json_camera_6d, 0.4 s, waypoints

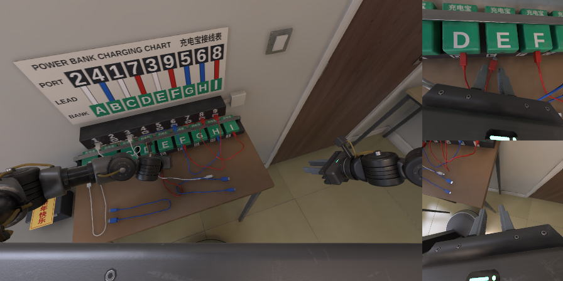R 350 92 671, -40 10 91, 73 -57 38, 27. L -210 82 823, -3 -4 100, 100 -5 3, 24. Base. Head 0 56. Camera 771, 0 -56 -83
{"right": {"position": [0.350, 0.092, 0.671], "rotation": [-0.554, -0.818, -0.156, 0.730, -0.567, 0.381], "gripper": 0.027}, "left": {"position": [-0.210, 0.082, 0.823], "rotation": [-0.046, -0.998, -0.037, 0.998, -0.047, 0.029], "gripper": 0.024}, "base": [0.000, 0.000, 0.000], "head": [0.002, 0.978]}

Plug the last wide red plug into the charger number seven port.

{"right": {"position": [0.350, 0.092, 0.671], "rotation": [-0.554, -0.818, -0.156, 0.730, -0.567, 0.382], "gripper": 0.027}, "left": {"position": [-0.210, 0.081, 0.854], "rotation": [0.019, -0.999, -0.036, 1.000, 0.020, -0.014], "gripper": 0.024}, "base": [0.000, 0.000, 0.000], "head": [0.002, 0.978]}
